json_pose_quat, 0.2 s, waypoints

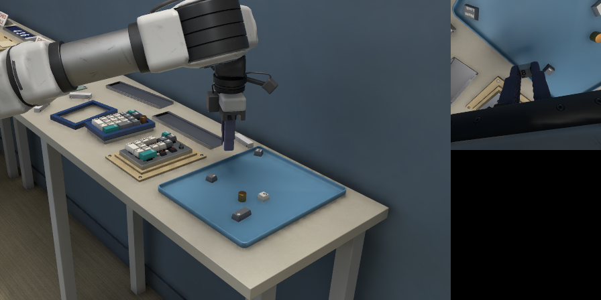R 749 136 72, 0 -1 -100, -30 -96 1, 17. Base. Camera 225 -798 593, 43 78 -45, 88 -47 3
{"arm": {"position": [0.749, 0.136, 0.072], "rotation": [0.005, 0.989, -0.150, 0.000], "gripper": 0.017}, "base": [0.000, 0.000, 0.000]}

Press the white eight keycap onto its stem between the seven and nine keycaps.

{"arm": {"position": [0.707, 0.186, 0.073], "rotation": [0.001, 0.998, -0.055, -0.001], "gripper": 0.013}}
